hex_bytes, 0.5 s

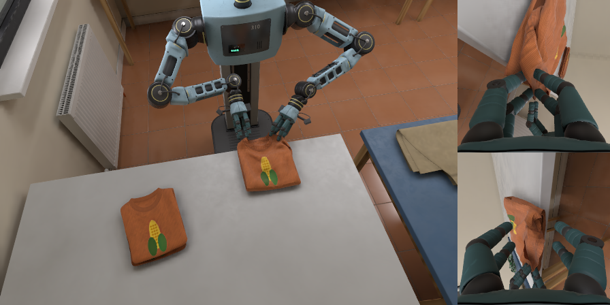R 3 916 663, 18 47 -86, -9 88 46, 64, tips 19 -40 131, 19 40 131, -19 40 131, -19 -40 131. L 135 920 653, -56 47 -68, -30 -88 -36, 0, tips 19 5 132, 19 -11 132, -19 -6 133, -19 8 132. Base. Camera 1753, -5 84 53, 100 6 0

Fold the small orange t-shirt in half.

7FC87388F7FC83981C6D2800800800800800800800800800800800800800800800800800800FFF800800800800800800800800800800800800800800800
